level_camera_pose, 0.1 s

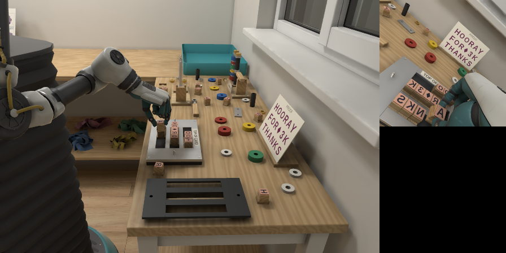R -81 392 775, 12 99 2, 99 -12 8, 8, tips 15 31 124, 15 62 126, 7 45 62, -10 43 56, -22 42 51. Base. Camera 473, 1 46 89, 100 -2 0
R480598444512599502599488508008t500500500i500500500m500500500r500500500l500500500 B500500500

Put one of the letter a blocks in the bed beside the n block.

R480599443512599501599488505000t502515495i502486495r500499500
